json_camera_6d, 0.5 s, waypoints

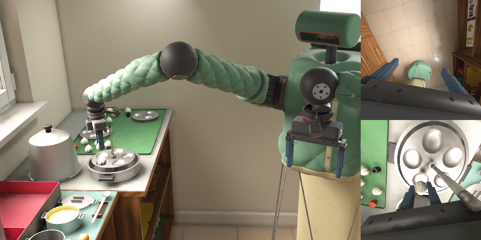R -327 103 1760, 5 93 36, 38 32 -87, 30. L 329 116 1061, 5 93 36, -84 -16 52, 110. Base. Camera 830, -5 -93 -36
{"right": {"position": [-0.327, 0.103, 1.760], "rotation": [0.925, -0.179, 0.334, 0.376, 0.317, -0.871], "gripper": 0.030}, "left": {"position": [0.329, 0.116, 1.061], "rotation": [-0.541, 0.330, -0.774, -0.840, -0.158, 0.519], "gripper": 0.110}, "base": [0.000, 0.000, 0.000]}

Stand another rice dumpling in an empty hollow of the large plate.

{"right": {"position": [-0.325, 0.136, 1.773], "rotation": [0.928, -0.176, 0.328, 0.369, 0.326, -0.870], "gripper": 0.045}, "left": {"position": [0.330, 0.116, 1.061], "rotation": [-0.541, 0.330, -0.774, -0.840, -0.159, 0.519], "gripper": 0.110}, "base": [0.000, 0.000, 0.000]}
